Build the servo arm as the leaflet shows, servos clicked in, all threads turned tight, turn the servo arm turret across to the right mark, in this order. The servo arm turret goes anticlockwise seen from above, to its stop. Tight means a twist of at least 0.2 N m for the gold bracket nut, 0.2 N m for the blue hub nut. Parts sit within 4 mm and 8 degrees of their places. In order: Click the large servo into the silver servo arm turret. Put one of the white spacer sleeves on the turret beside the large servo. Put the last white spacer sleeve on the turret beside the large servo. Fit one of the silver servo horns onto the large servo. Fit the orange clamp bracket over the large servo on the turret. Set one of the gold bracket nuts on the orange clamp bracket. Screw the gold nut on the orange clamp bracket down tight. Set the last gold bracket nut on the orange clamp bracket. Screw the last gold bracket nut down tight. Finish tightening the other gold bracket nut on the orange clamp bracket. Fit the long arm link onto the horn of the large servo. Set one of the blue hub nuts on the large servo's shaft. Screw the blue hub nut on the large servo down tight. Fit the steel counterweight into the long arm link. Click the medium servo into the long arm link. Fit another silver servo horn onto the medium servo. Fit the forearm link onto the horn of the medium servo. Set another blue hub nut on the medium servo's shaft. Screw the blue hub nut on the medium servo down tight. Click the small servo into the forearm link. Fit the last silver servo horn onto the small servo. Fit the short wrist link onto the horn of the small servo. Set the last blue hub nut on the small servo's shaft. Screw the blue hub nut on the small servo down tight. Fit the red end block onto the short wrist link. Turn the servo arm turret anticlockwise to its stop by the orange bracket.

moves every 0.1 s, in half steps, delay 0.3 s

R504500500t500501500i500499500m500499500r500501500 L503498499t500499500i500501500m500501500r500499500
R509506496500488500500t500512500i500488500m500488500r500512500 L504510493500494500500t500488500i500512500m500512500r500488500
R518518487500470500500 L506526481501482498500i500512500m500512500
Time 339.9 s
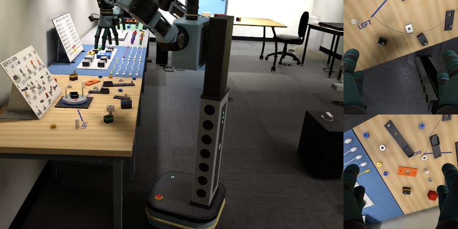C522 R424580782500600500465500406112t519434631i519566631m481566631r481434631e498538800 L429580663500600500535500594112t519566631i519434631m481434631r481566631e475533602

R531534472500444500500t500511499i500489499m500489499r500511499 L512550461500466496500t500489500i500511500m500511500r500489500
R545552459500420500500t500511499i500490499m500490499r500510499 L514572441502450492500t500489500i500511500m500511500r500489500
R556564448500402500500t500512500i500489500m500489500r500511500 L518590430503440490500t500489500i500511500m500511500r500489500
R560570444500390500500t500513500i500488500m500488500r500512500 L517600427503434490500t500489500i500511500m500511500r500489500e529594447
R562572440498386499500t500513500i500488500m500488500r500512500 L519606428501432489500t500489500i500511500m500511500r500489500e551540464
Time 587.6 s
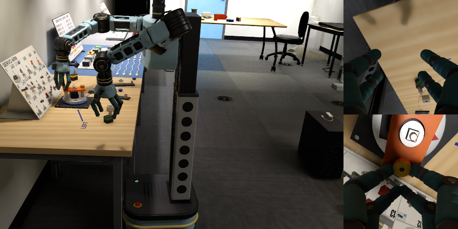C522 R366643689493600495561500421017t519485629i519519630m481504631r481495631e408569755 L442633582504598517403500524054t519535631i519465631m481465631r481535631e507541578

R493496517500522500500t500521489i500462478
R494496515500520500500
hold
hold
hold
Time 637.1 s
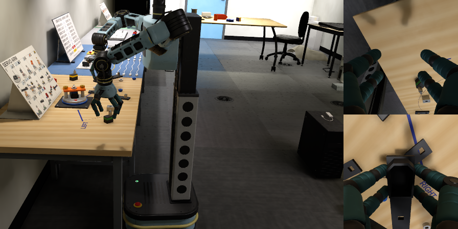C522 R407643738500600501421499562030t518477630i519523631m481523631r481477631e432568807 L442633582504598517403500524054t519535631i519465631m481465631r481535631e507542578

R479462350497430501500
R479474347498428499500
R479484350498428499500
R481492355497432501500
R483496372497440501500
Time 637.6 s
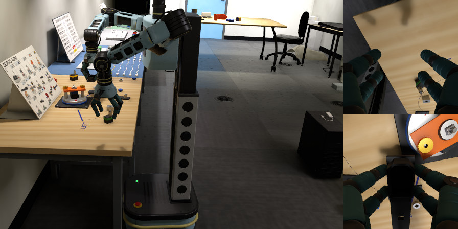C522 R402634708500600501402500517030t518477630i519523631m481523631r481477631e414563782 L442633582504598517403500524054t519535631i519465631m481465631r481535631e507542578

R486498397496452503500
R489498428497466501500
R494498460
hold
hold
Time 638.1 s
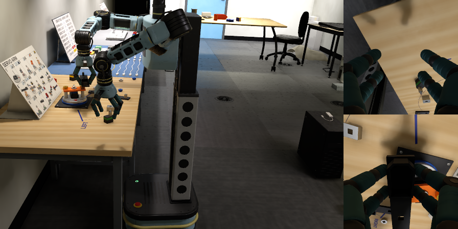C522 R398632678501600501405501470030t518477630i519523631m481523631r481477631e408565755 L442633582504598517403500524054t519535631i519465631m481465631r481535631e507542578

hold
R501500503499500502500
hold
hold
hold
hold
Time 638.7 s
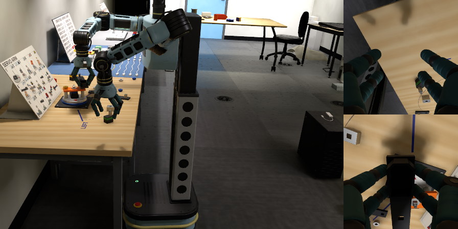C522 R397632675500600500407500464030t518477630i519523631m481523631r481477631e409565750 L442633582504598517403500524054t519535631i519465631m481465631r481535631e507542578

hold
R500498504
hold
hold
R503498504
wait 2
R490502497501498503500
R477506492
R466512486500498504500
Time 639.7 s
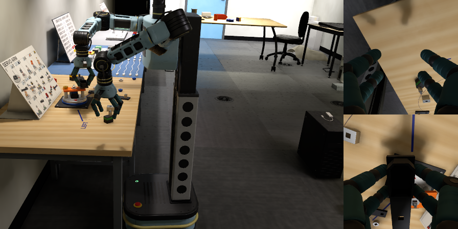C522 R397632675500600500407500464030t518477630i519523631m481523631r481477631e409565750 L442633582504598517403500524054t519535631i519465631m481465631r481535631e507542578

R462514486499498506500
R470516488
R481516494
R492512498
hold
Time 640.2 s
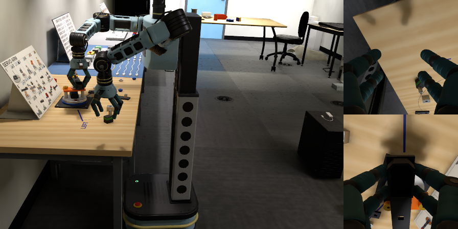C522 R392634673498600500407498463030t518477630i519523631m481523631r481477631e409567747 L442633582504598517403500524054t519535631i519465631m481465631r481535631e507542578

hold
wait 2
Rt500519494m500470486r500530487
hold
R501500503499498502500
R501506503
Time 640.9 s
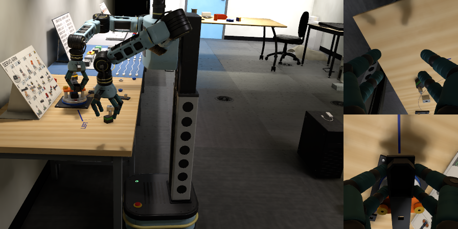C522 R390636672497600499407497463030t518477630i519523631m481523631r481477631e409568746 L442633582504598517403500524054t519535631i519465631m481465631r481535631e507542578

R501518503
R503524504
R504526502
R502520501
hold
hold
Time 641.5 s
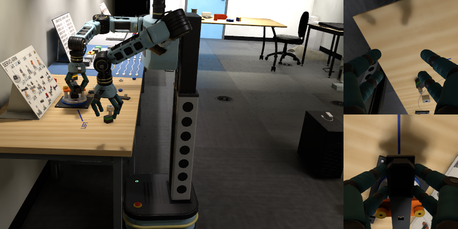C522 R390639672496600499408496462030t518477630i519523631m481523631r481477631e409569746 L442633582504598517403500524054t519535631i519465631m481465631r481535631e507542578

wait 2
Rt500510498i500484495m500484495r500516495
Rt500501500i500501500m500499500r500499500
Rt500498500i500502500m500502500r500498500
Rt500496500i500504500m500504500r500496500
Rt500494500i500506500m500506500r500494500
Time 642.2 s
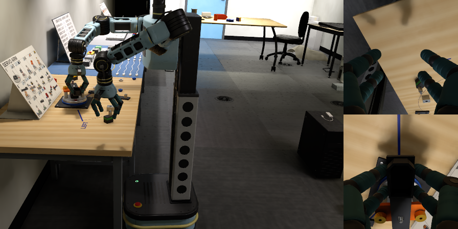C522 R389641672496600499407496462031t518477631i519523631m481523631r481476631e409570746 L442633582504598517403500524054t519535631i519465631m481465631r481535631e507542578

Rt500494500m500506500r500494500
Rt500496500m500504500r500496500
Rt500499500
R503488504
R503470504
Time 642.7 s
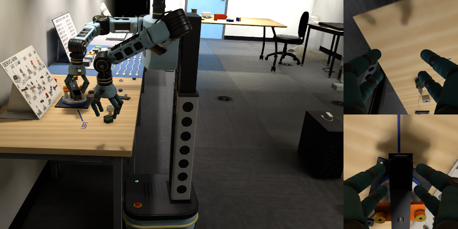C522 R389641672496600499408496462044t518470631i519530631m481529631r481470631e409570746 L442633582504598517403500524054t519535631i519465631m481465631r481535631e507542578

R504464502
R502472501
hold
hold
hold
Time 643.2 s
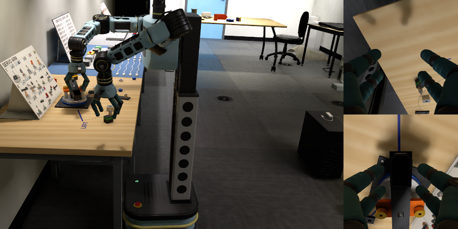C522 R390639672496600499407496462046t518469631i519531631m481531631r481468631e409569746 L442633582504598517403500524054t519535631i519465631m481465631r481535631e507542578

hold
R506494522500516500500t500502500i500496500m500496500r500503500
R513488543500532500500t500509498i500486497m500486497r500514497
R521486578503558499500t500503499i500495499m500495499r500505499
R528486604503580499500t500511498i500484496m500484496r500516496e501474587
R530492628503600499500t500499501i500504501m500504501r500497501
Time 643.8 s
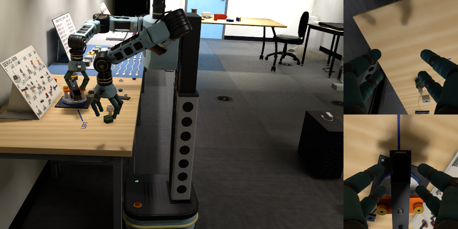C522 R390636672496600499407496462046t518469631i519531631m481531631r481469631e409568747 L442633582504598517403500524054t519535631i519465631m481465631r481535631e507542578

R532496643501612498500r500495502
R531504651502618496500i500508502
R529510652503620495500t500498501m500504501
R524518652503620495500
R520522652503618495500
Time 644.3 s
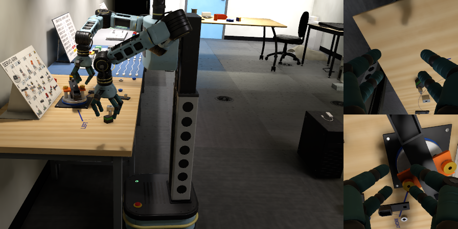C522 R394634692496600502402496518031t518475630i519523630m481523630r481477630e409563766 L442633582504598517403500524054t519535631i519465631m481465631r481535631e507542578

R517524653502620496500e572508623
R514524654500620496500e583510616
R512524654500622496500
R506526656500622496500
R503526657500622496500
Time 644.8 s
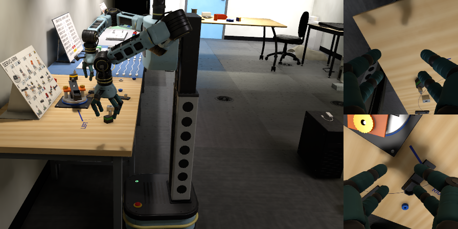C522 R398637720501600504440497580037t518473631i519526631m481527631r481473631e420564793 L442633582504598517403500524054t519535631i519465631m481465631r481535631e507542578

R501526658499622497500
R496526657499622497500
R493526658501622498500
R489526658501622498500
R486526656501622498500
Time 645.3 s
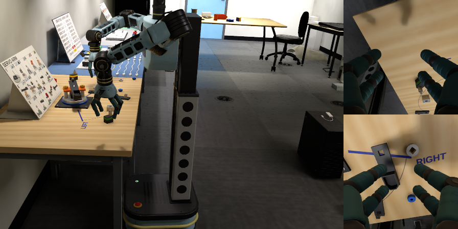C522 R399642751505600500521499598037t518473631i519526631m481527631r481473631e441568814 L442633582504598517403500524054t519535631i519465631m481465631r481535631e507542578

R481526656500622500500
R478526657500620500500
R477524651499616502500
R475522641499608502500
R479518618501592503500
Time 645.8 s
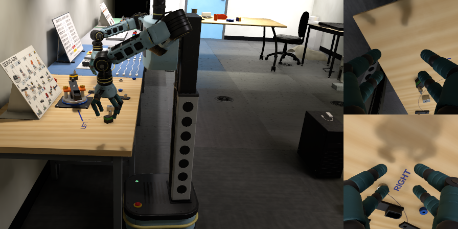C522 R397647782504600494588499548037t518473631i519526631m481527631r481473631e460572822 L442633582504598517403500524054t519535631i519465631m481465631r481535631e507542578

R483514593502572501500
R491508559502544501500
R495504529502522501500
R499500511
hold
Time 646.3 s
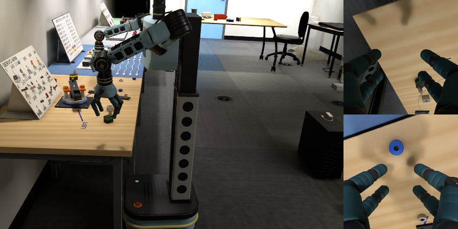C522 R392652811498600491596499471037t518473631i519526631m481527631r481473631e465573823 L442633582504598517403500524054t519535631i519465631m481465631r481535631e507542578

hold
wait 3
R504498497
hold
hold
R501500498
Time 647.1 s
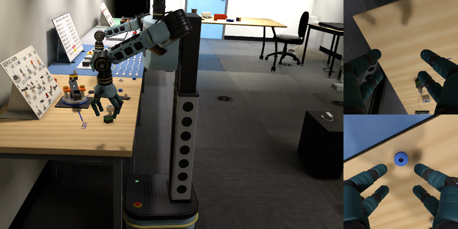C522 R391653815497600492592500461037t518473631i519526631m481527631r481473631e465573823 L442633582504598517403500524054t519535631i519465631m481465631r481535631e507542578

hold
hold
hold
R503512499
R501524498
R501538498
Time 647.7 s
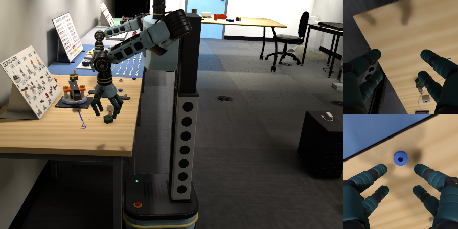C522 R391653814497600492592500461037t518473631i519526631m481527631r481473631e465573823 L442633582504598517403500524054t519535631i519465631m481465631r481535631e507542578

R501544498
R501542498
R501536498
R501524498
hold
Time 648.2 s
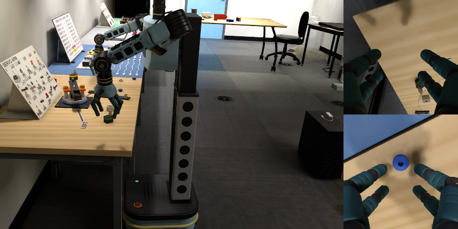C522 R391658814497600492592500462037t518473631i519526631m481527631r481473631e462573822 L442633582504598517403500524054t519535631i519465631m481465631r481535631e507542578

hold
hold
hold
R502498501t500512500i500489500m500488500r500512500
hold
Rt500508500i500489500m500489500r500511500
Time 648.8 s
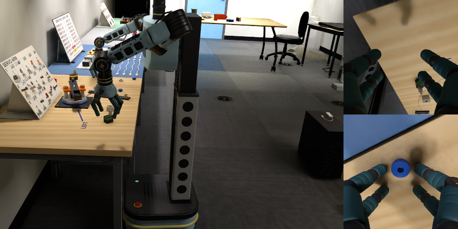C522 R390663814497600492592500461037t518473631i519526631m481527631r481473631e460574822 L442633582504598517403500524054t519535631i519465631m481465631r481535631e507542578

R502498501t500503498i500495498m500496498r500505498
Rt500507496i500489495m500492496r500508496
Rt500511495i500484493m500488494r500512494
R502488496m500490496
R504470489499498502500i500483494r500507497
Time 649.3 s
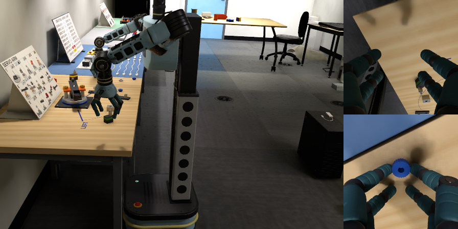C522 R391663814497600492592500461022t518482631i519519631m481515630r481486630e461574822 L442633582504598517403500524054t519535631i519465631m481465631r481535631e507542578

R511458463499490502500
R522458426500480500500
R530462391500470500500
R533466365500464500500
R532466353500460500500
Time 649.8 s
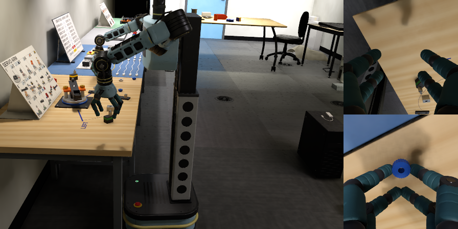C522 R391659811497600492593500464020t518483630i519519631m481507627r481494627e463573822 L442633582504598517403500524054t519535631i519465631m481465631r481535631e507542578

R530466348500458500500
R524464347498458499500
R521464345498458499500
R514464346498456499500e416496475
R510466344498456499500e399488463
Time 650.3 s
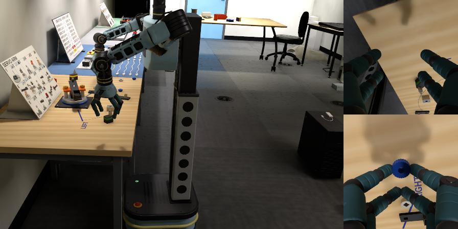C522 R397651784498600493599501489020t518483630i519519631m481507627r481494627e463573823 L442633582504598517403500524054t519535631i519465631m481465631r481535631e507542578

R503464344498456499500e391486450
R497464346498458499500
R492464348498458499500
R486464346498458499500
R481464346497458501500
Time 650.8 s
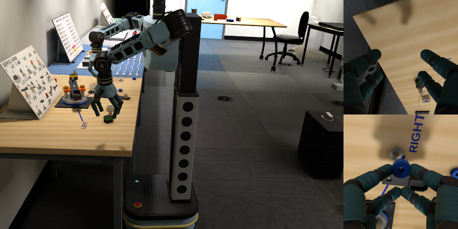C522 R399644752501600493598501519020t518483630i519519631m481507627r481494627e446572817 L442633582504598517403500524054t519535631i519465631m481465631r481535631e507542578

R476464348497458501500
R472466350497458501500e412486377
R467468357497460501500
R467474373499464502500
R471482395499472502500
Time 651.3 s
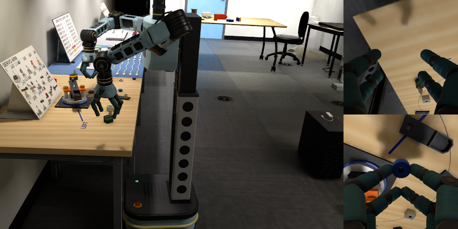C522 R395637721504600493588500547020t518483630i519519631m481507627r481494627e423570798 L442633582504598517403500524054t519535631i519465631m481465631r481535631e507542578

R480488428497480501500
R490494460
hold
hold
R502500501499500502500
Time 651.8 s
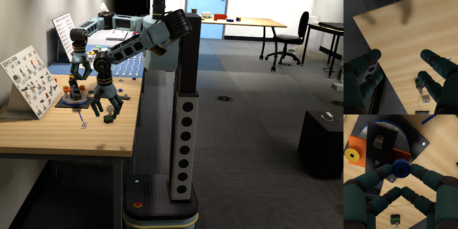C522 R390633699506600495576499565020t518483630i519519631m481507627r481494627e411568775 L442633582504598517403500524054t519535631i519465631m481465631r481535631e507542578

hold
R500500500
R489504494
R479508484
R470512475
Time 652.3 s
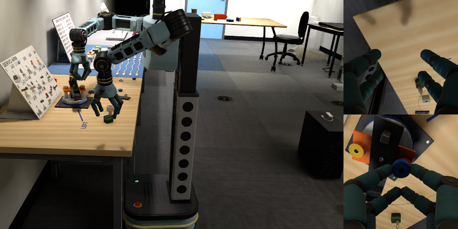C522 R389633697505600494575500566020t518483630i519519631m481507627r481494627e411568773 L442633582504598517403500524054t519535631i519465631m481465631r481535631e507542578

R468514471
R474516477
R483518486
hold
hold
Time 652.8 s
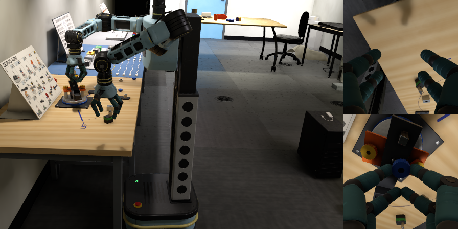C522 R384635693505600494575500566020t518483630i519519631m481507627r481494627e410569768 L442633582504598517403500524054t519535631i519465631m481465631r481535631e507542578

hold
R502500501
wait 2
R504500502t500509498i500482493
R504502502500498500500
R504508502
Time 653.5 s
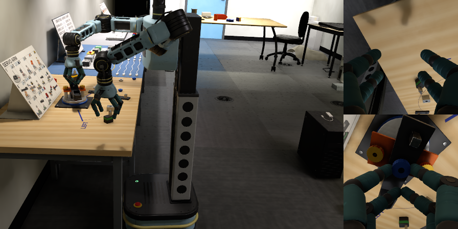C522 R383637692505600494575500566020t518483630i519519631m481507627r481494627e409571765 L442633582504598517403500524054t519535631i519465631m481465631r481535631e507542578

R504512502
R503512504t500511497i500484494
hold
hold
hold
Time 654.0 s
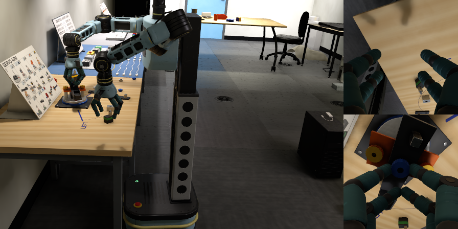C522 R383638691505600494575500566020t518482631i519518630m481507627r481494627e409571765 L442633582504598517403500524054t519535631i519465631m481465631r481535631e507542578

hold
R498500499500520500500
R496500498500540500500
R493500496500564500500
R490500497498578499500
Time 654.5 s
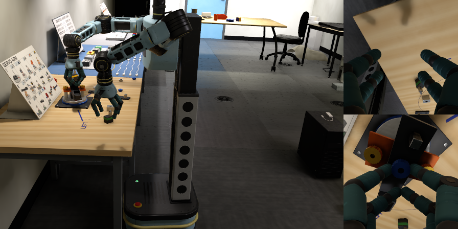C522 R383639692505600494575500566020t518483631i519518630m481507627r481494627e409572765 L442633582504598517403500524054t519535631i519465631m481465631r481535631e507542578

R489500499498580499500
R491502500498570499500
R495502502500546500500
hold
R499500502500508500500
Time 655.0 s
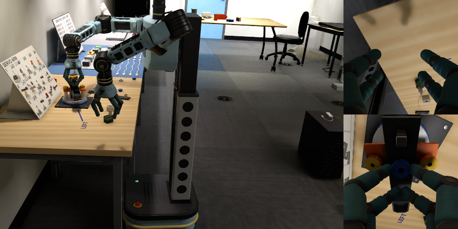C522 R382639691503600493593500537020t518483631i519518631m481507627r481494627e409572765 L442633582504598517403500524054t519535631i519465631m481465631r481535631e507542578

hold
hold
Rt500508497i500486495m500497499r500503499
Rt500503499i500495499m500499500r500501500
Rt500499500i500501500m500501500r500499500
